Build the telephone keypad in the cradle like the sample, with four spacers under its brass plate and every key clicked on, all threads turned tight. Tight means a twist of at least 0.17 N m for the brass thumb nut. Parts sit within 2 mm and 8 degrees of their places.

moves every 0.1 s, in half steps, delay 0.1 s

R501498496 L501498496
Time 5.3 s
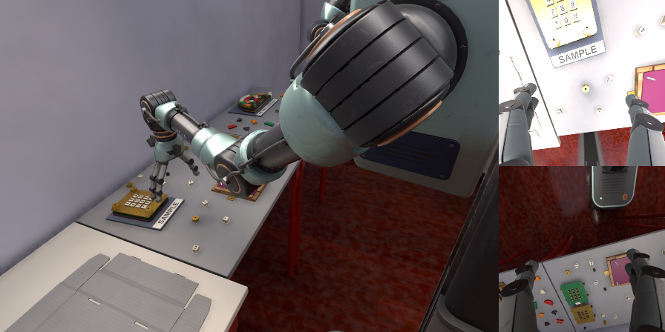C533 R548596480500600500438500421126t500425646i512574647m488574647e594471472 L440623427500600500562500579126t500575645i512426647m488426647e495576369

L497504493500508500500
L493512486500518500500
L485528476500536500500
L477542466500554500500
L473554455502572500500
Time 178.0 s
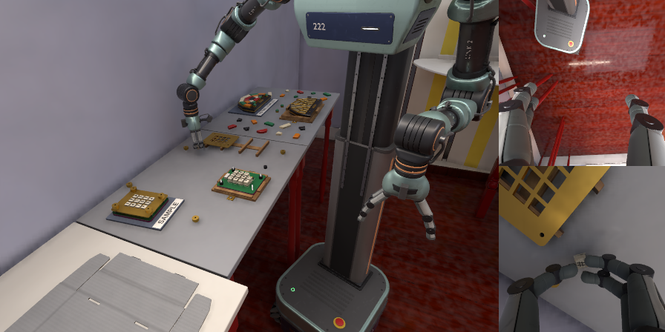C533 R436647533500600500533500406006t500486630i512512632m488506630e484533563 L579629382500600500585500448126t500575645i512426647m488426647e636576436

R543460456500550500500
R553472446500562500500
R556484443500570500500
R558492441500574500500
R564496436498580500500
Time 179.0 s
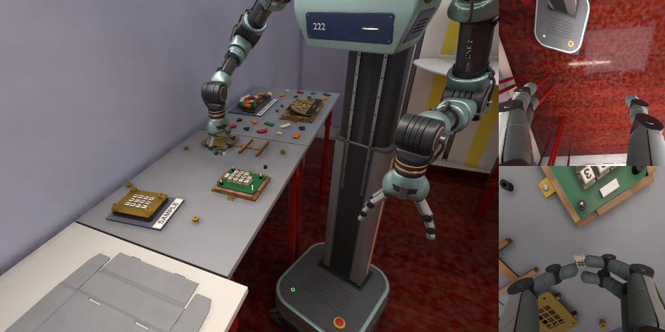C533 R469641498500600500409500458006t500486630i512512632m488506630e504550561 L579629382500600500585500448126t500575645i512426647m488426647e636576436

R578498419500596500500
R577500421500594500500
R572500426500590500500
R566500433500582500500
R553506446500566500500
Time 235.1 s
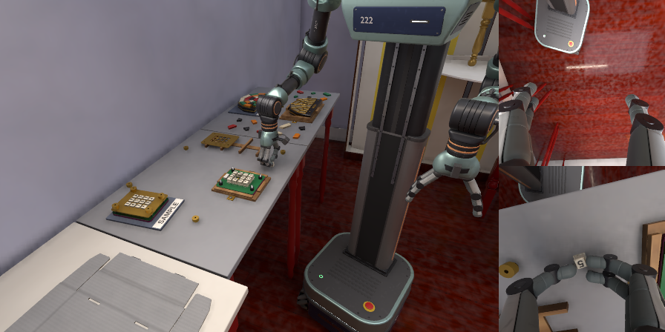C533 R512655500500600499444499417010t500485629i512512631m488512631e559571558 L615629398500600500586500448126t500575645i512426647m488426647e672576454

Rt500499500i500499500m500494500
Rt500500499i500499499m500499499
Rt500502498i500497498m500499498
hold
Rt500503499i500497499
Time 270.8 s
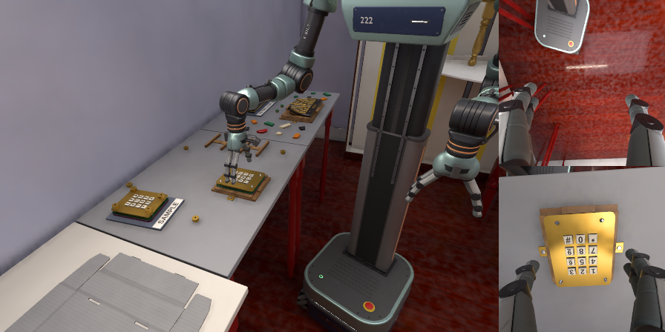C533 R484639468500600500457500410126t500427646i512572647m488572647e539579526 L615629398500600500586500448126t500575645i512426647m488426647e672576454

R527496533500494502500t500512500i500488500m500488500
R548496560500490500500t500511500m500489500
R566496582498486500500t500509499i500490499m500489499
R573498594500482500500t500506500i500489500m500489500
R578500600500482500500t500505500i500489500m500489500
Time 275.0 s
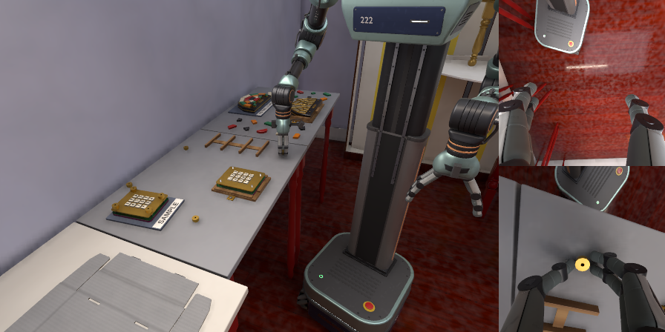C533 R526653522500600499491499400020t500483645i512519646m488519646e562552579 L615629398500600500586500448126t500575645i512426647m488426647e672576454

Rt500505500i500496500m500496500
Rt500500499i500496500m500499500
Rt500502499i500499500
Rt500507497i500496498m500495498
Rt500513495i500494497m500492497
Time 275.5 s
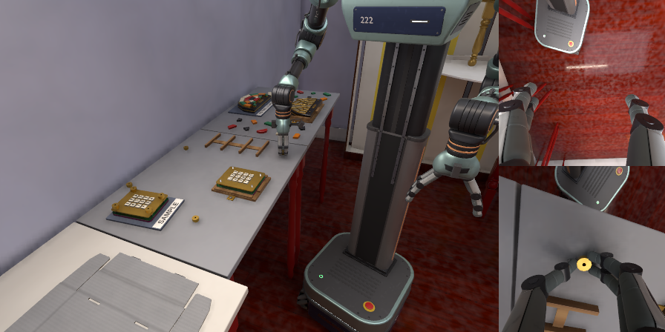C533 R526653522500600499491499400014t500485645i512516647m488517647e562552579 L616629398500600500586500448126t500575645i512426647m488426647e672576454

Rt500510497m500493498
Ri500494498
Rt500507497m500493498
hold
R500488500
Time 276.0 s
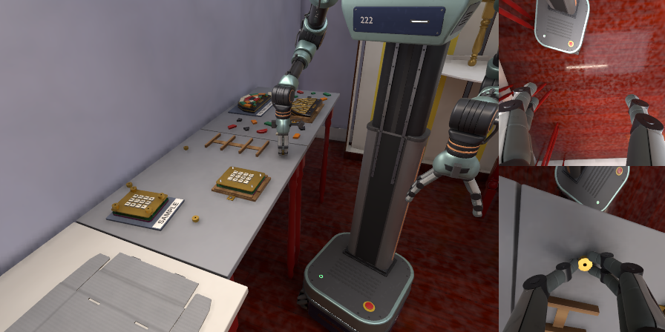C533 R526653522500600499491499400011t500488645i512516646m488516646e562552579 L615629398500600500586500448126t500575645i512426647m488426647e672576454

R500478500
R498462498500496500500
R498450491500490500500
R491452477500472500500
R484458462502450500500
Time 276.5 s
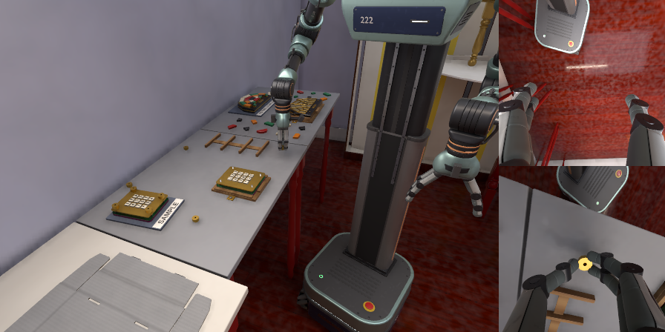C533 R526645521500600499495499400011t500488645i512515646m488516646e556547583 L616629398500600500586500448126t500575645i512426647m488426647e672576454

R475470445502430500500
R468482431500414500500
R465490427500408500500t500508497m500493497
R465496427500408502500t500510496i500492498m500491497
R465498427500408502500t500511495i500491497m500490496
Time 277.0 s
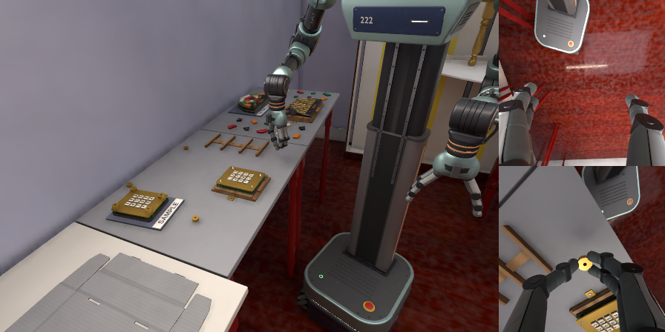C533 R519639506500600499559499419011t500488645i512515646m488516646e555559573 L615629398500600500586500448126t500575645i512426647m488426647e672576454

R466498425502406502500
R465498427502406502500
R465498427500406500500
R465498427500406500500
R467498429500408502500
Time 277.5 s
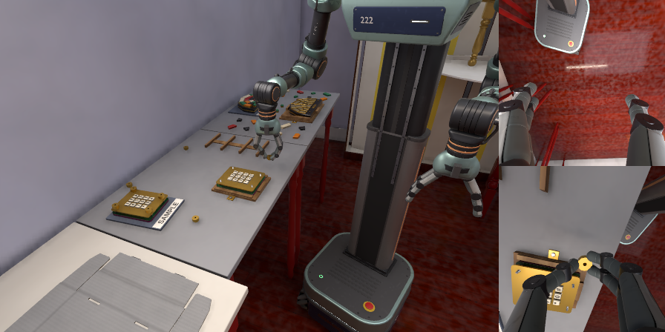C533 R509638485500600499600500494010t500488645i512515646m488515646e557576548 L616629398500600500586500448126t500575645i512426647m488426647e672576454

R471500438500420502500
R476504452500436502500
R486510472500460502500
R494514488500480502500
R500512498
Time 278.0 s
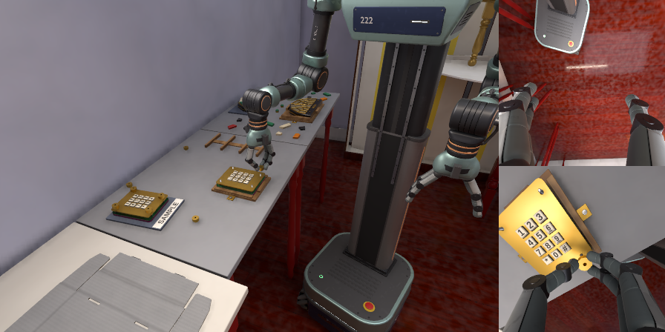C533 R501640470500600499583500556010t500488645i512515646m488515646e554581530 L615629398500600500586500448126t500575645i512426647m488426647e672576454

R502506500
R502502502
hold
hold
hold
hold
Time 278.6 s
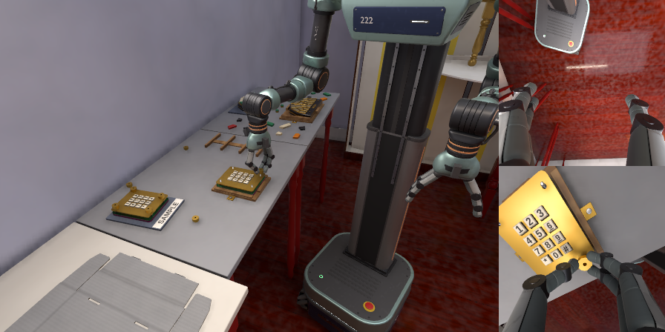C533 R501642470499600499581501559010t500488645i512515646m488515646e555581529 L615629398500600500586500448126t500575645i512426647m488426647e672576454

hold
hold
R502498502
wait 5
R500502498
R498504498
R500504498
R500504500
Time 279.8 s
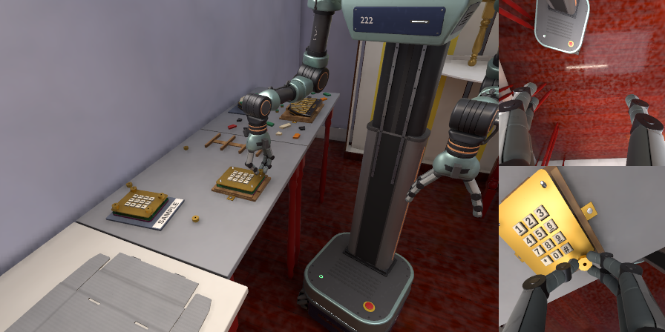C533 R501643469499600499581501559010t500488645i512515646m488515646e555581529 L615629398500600500586500448126t500575645i512426647m488426647e672576454

R502506502
R502506502t500509497i500493497m500492497
R502504500500506500500t500507498i500494498m500494498
R502500500500518500500
R500500502500554500500t500509497m500493498
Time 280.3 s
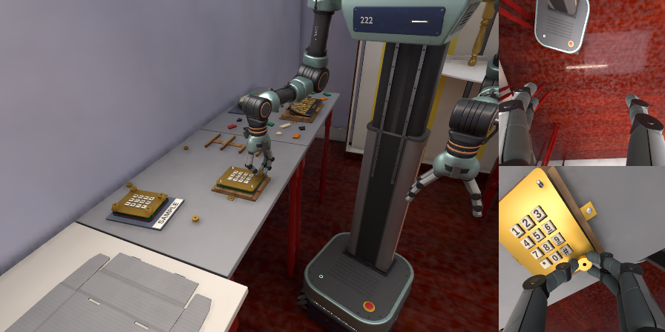C533 R501644470499600499583501556011t500487645i512515646m488515646e555581528 L615629398500600500586500448126t500575645i512426647m488426647e672576454

R499502504498592498500t500511495i500492497m500492497
R499502504498610498500t500512495m500491497
R501502504500612500500t500511495
R501500504500612500500
R503500505500612500500
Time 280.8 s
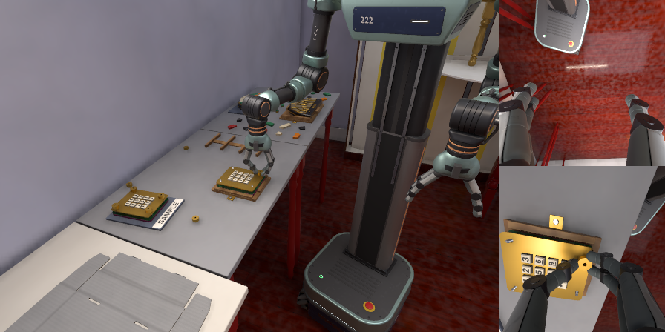C533 R500644470499600499596500471010t500488645i512515646m488515646e554581529 L616629398500600500586500448126t500575645i512426647m488426647e672576454

R503502505498612498500
R503502503498614498500
R503500503500614498500
R505500503500614500500
R506500501500614500500
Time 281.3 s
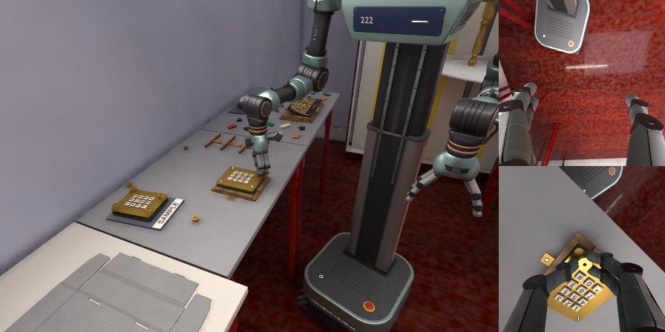C533 R501644471500600499521499402010t500488645i512515646m488515646e554581530 L616629398500600500586500448126t500575645i512426647m488426647e672576454

R504500501500614498500
R504500501500614498500
R504500499500612500500
R504500499498614500500
R504500499498614500500
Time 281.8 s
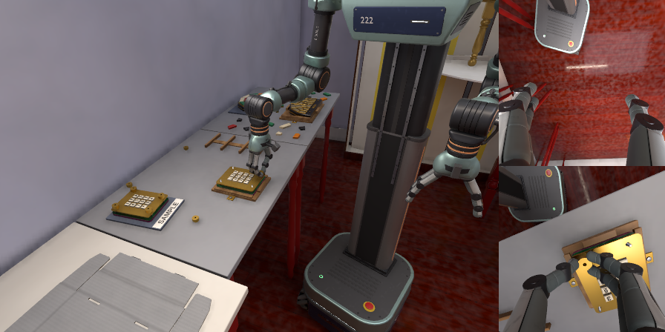C533 R502644471500600499423499436010t500488645i512515646m488515646e556581530 L615629398500600500586500448126t500575645i512426647m488426647e672576454

R502500498500610498500
R502500498500610498500
R502500498500614500500
R500500498500614500500
R500500498498612498500
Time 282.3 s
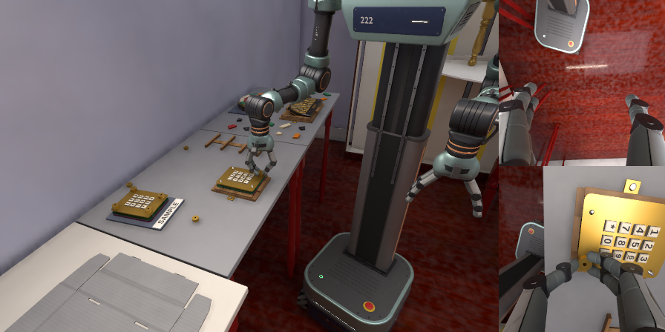C533 R503644470499600499406500535010t500488645i512515646m488515646e556581529 L615629398500600500586500448126t500575645i512426647m488426647e672576454

R498500498498614500500
R498500498500612500500
R498500500500614500500
R498500500498614498500
R498500502498614498500
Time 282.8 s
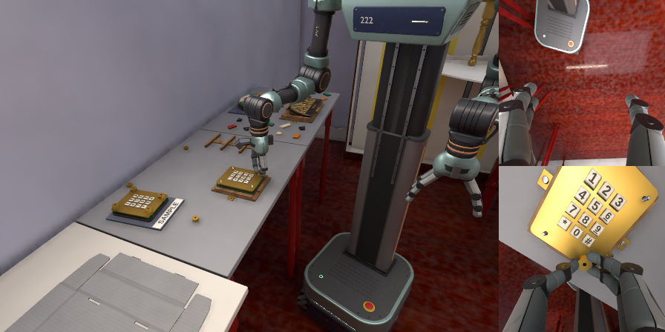C533 R502644469499600499486500599010t500488645i512515646m488515646e556581528 L615629398500600500586500448126t500575645i512426647m488426647e672576454

R498500502500612500500
R498500502500578500500
R500500500500532500500
hold
hold
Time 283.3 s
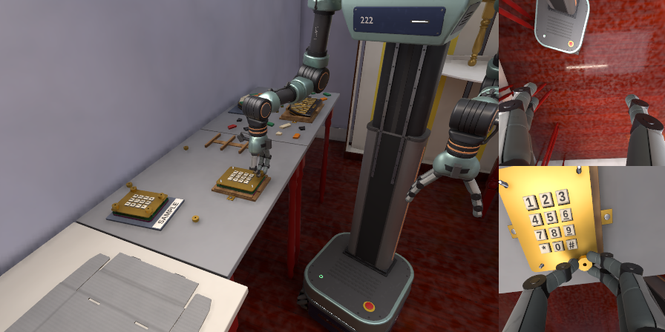C533 R501644469500600500552500586010t500488645i512515646m488515646e555581528 L615629398500600500586500448126t500575645i512426647m488426647e672576454

R503498505t500510496i500493498
R505498507500496500500t500504498i500497499m500496499
R505498507500490500500t500499500i500501500m500501500
R503498505500480502500t500499500i500502500m500502500
R503498503500444502500t500498500i500504500m500504500
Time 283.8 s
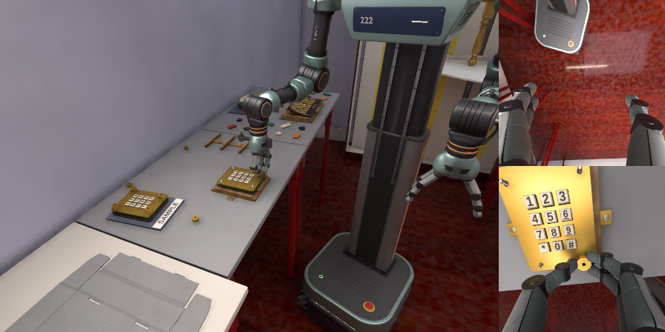C533 R501644470500600499547500588013t500485646i512515646m488515646e555581529 L615629398500600500586500448126t500575645i512426647m488426647e672576454

R502498502500408500500t500498499i500504500m500504500
R502498502500390500500i500502500
R502498502500388502500i500499500m500501500
R502498500500388502500m500499500
R500498500500390500500
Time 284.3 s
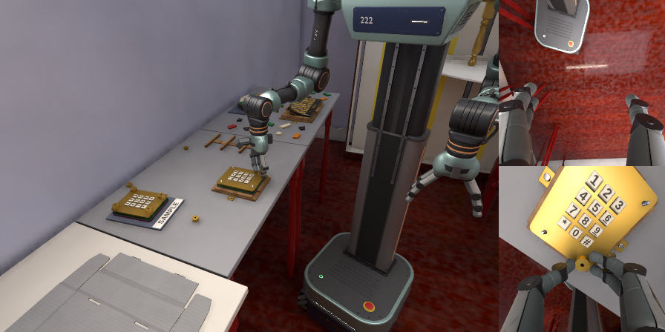C533 R502644470500600499460501592020t500482645i512518646m488519646e555581529 L615629398500600500586500448126t500575645i512426647m488426647e672576454

R500498500500386500500t500501500
R500498502500386502500t500502500m500499500
R502498502500388502500
R502498502500388502500
R502498502500388502500t500503499
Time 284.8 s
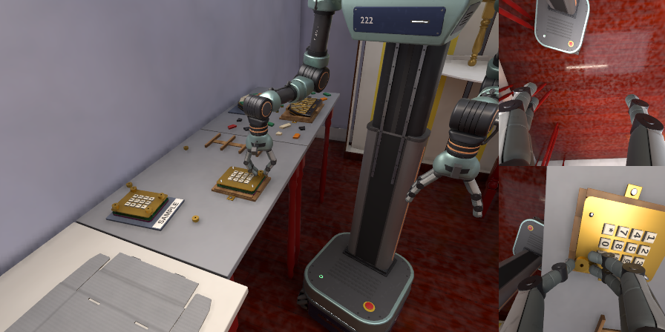C533 R502644470500600499400500498019t500482646i512517646m488518646e555581529 L615629398500600500586500448126t500575645i512426647m488426647e672576454

R500498502502386502500
R498498502502390500500t500503499
R498498500500388500500t500503499
R498500500500388502500
R498500500500388502500
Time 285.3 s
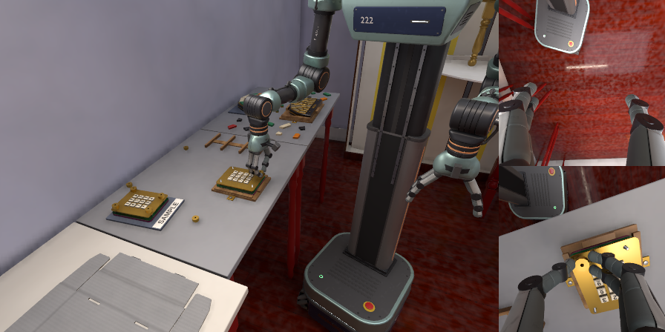C533 R502644470500600499445499417018t500482645i512517646m488518646e555581529 L616629398500600500586500448126t500575645i512426647m488426647e672576454

R500498500500390500500t500503499
R500498500500386500500t500503499
R500498500500386502500
R500498498500386502500
R502498498500386502500t500503499
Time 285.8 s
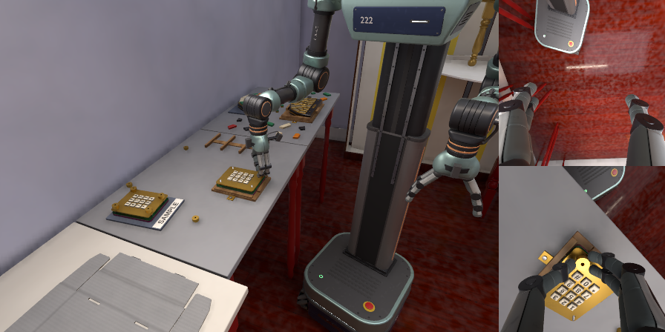C533 R501644470500600499546499411017t500483645i512517646m488518646e555581530 L615629398500600500586500448126t500575645i512426647m488426647e672576454

R502498498500388500500
R502498498500386500500
R502498498500388502500
R502500498500386502500
R504500499502390502500
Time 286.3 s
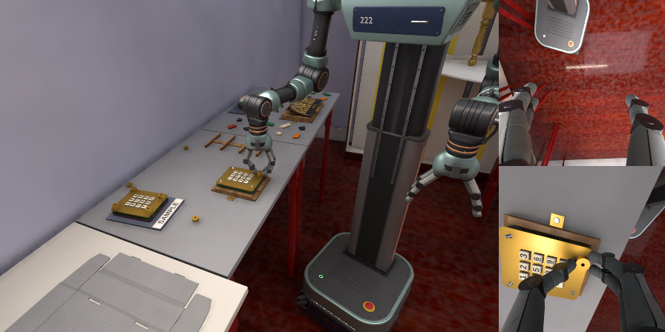C533 R501644470500600499600500508017t500483645i512517646m488518646e555581530 L615629398500600500586500448126t500575645i512426647m488426647e672576454

R504498499502388500500
R504498501500422500500
R503498503500466500500
R503498503500494500500
hold
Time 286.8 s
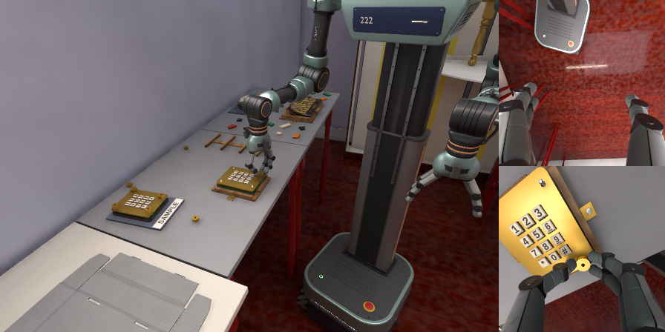C533 R501644470500600499580501561017t500483645i512517646m488518646e555581529 L615629398500600500586500448126t500575645i512426647m488426647e672576454

Rt500501500i500501501m500500501
Rt500499500i500497501m500496500
R503500503500502500500
Ri500496500m500495500
R502500500500504500500i500495500m500496500
Rt500500501i500495500m500501500
R500500500500502500500i500495500
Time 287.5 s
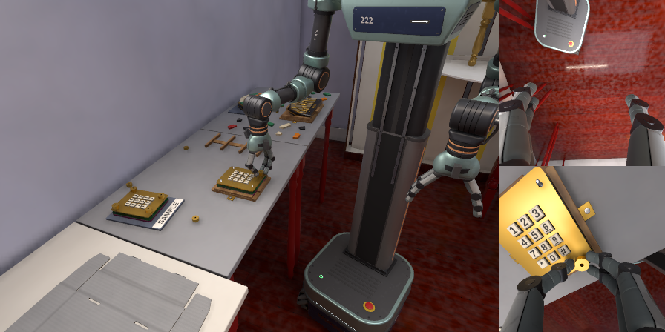C533 R502644470500600499581500559015t500481646i512513647m488514647e555581529 L615629398500600500586500448126t500575645i512426647m488426647e672576454

R500500500500504500500t500504499i500498499m500497499
R500500500500510500500t500509496i500496497m500493498
R500498500500540500500t500508497i500497498
R500498500500582500500i500496498
R502498500500606500500t500507497i500495498m500493498
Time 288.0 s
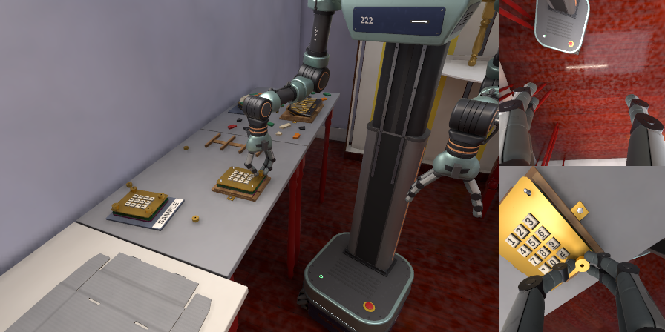C533 R502644470500600499593500538012t500483645i512512646m488514646e555581529 L615629398500600500586500448126t500575645i512426647m488426647e672576454

R502498500498610500500t500507497m500493498
R502498500498612500500i500494498
R500498500500612500500t500508497m500492497
R500498500500612500500
R500498500500614500500t500509497i500494498
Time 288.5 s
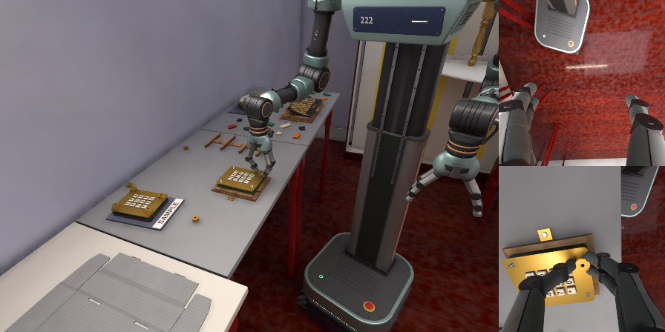C533 R502644470500600499579500439011t500484645i512511646m488513646e555581529 L615629398500600500586500448126t500575645i512426647m488426647e672576454

R500498500500614498500t500511496i500492497m500491497
R498498500498612498500
R498498502498612500500
R500498500500612500500
R500498500500614500500
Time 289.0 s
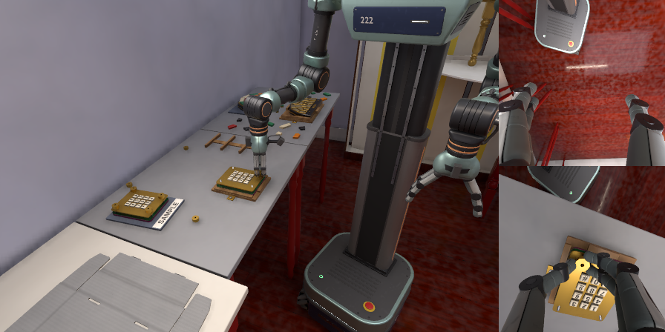C533 R502644470500600499485499401011t500484645i512511646m488513646e555581529 L615629398500600500586500448126t500575645i512426647m488426647e672576454

R500498500500614500500
R500498500500614498500
R500498502498612498500
R500498502498614500500
R502498502500612500500
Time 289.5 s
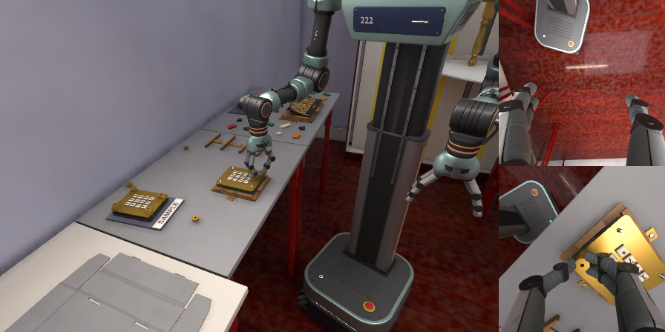C533 R501644470500600499406500467011t500484645i512511646m488512646e555581529 L615629398500600500586500448126t500575645i512426647m488426647e672576454

R502498502500612498500
R502498502500612498500
R502498502500612500500
R502498502500612500500
R502498502498614500500
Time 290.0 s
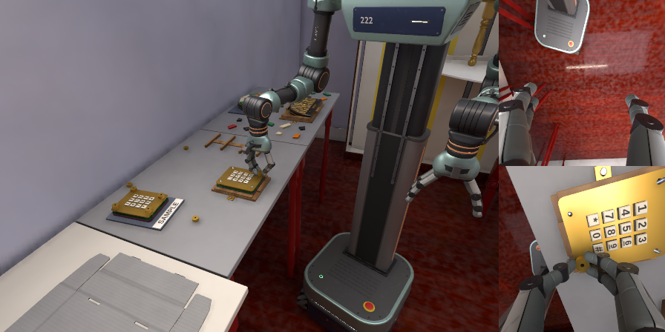C533 R501645470500600499425500566011t500484645i512511646m488513646e555581529 L615629398500600500586500448126t500575645i512426647m488426647e672576454

R502498502498614500500
R504496501500612498500
R504496501500612498500
R502498500500612500500
R502498500500590500500
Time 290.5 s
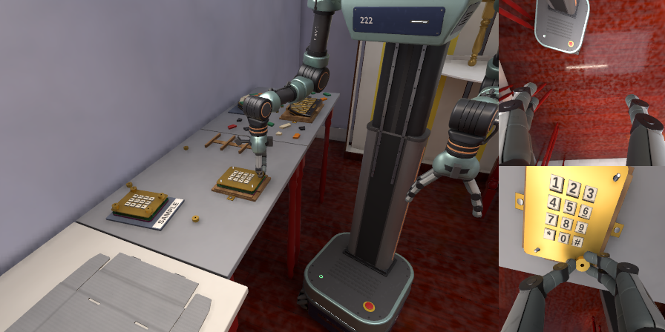C533 R501645470500600499522501597011t500484645i512511646m488513646e555581529 L615629398500600500586500448126t500575645i512426647m488426647e672576454

R502496500500546500500
hold
hold
Ri500493498m500491496
hold
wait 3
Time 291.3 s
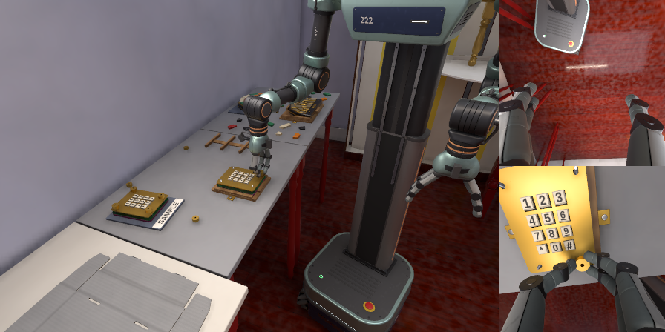C533 R502644470500600500551500586011t500484645i512511646m488513646e555581529 L615629398500600500586500448126t500575645i512426647m488426647e672576454

R502496500t500506498i500496498m500495498
R502494500498498500500t500501500i500499500m500499500
R502494500498492500500t500499500i500501500m500501500
R502496500500480500500t500498500i500503500m500503500
R502496500500444502500t500497499i500504499m500503499
R502496500500408502500
R500498502502392502500m500502500
